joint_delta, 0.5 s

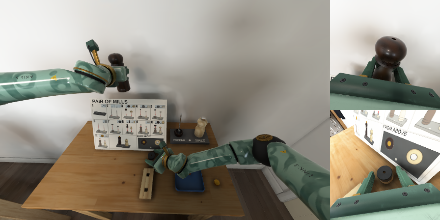R joints 71 18 -115 97 1 -38 -84, 445 74 26, 47 67 -57, 82 -57 0, 60. L joints 110 48 -98 117 48 -81 -70, 622 196 423, 96 0 -27, 0 -100 0, 45. Torso joints 337. Base. Camera 152 1 602, 76 1 -65, 1 -100 0

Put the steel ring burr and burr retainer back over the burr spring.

R500500500501501500500468 L500500500500500499500484
